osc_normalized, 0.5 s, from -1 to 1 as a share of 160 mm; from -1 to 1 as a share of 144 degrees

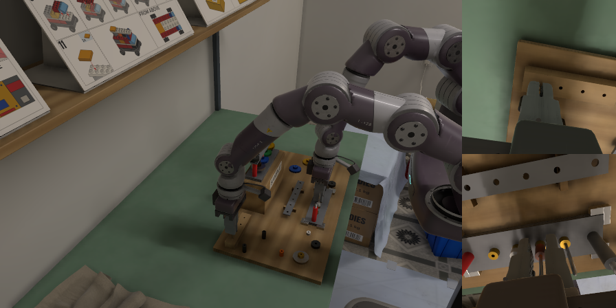R 376 -6 50, 0 0 -100, 2 -100 0, 17. L 559 256 72, 0 0 -100, 2 -100 0, 2. Base. Camera 253 937 789, 34 -77 -54, -91 -40 -1

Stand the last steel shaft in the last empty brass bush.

[0.039, -0.052, 0.301, 0.000, 0.000, -0.002, 0.63, -0.128, -0.141, 0.221, 0.000, 0.000, 0.000, 1.00, 0.000, 0.000, 0.000]
